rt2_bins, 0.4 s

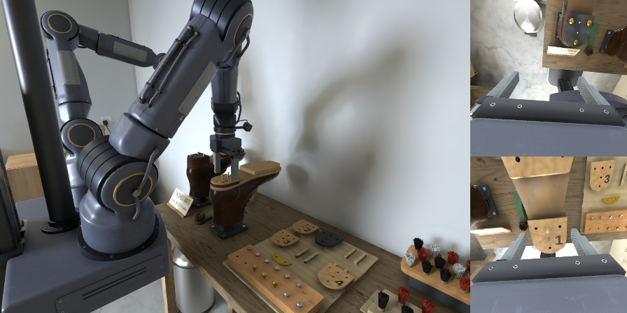R 412 -59 207, 0 0 -100, -1 -100 0, 82. L 364 258 340, 0 0 -100, 0 -100 0, 110. Base. Camera -43 -671 473, 61 75 -27, 78 -63 0

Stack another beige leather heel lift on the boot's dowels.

0 147 113 177 128 128 128 72 128 128 128 128 128 128 0 128 128 128
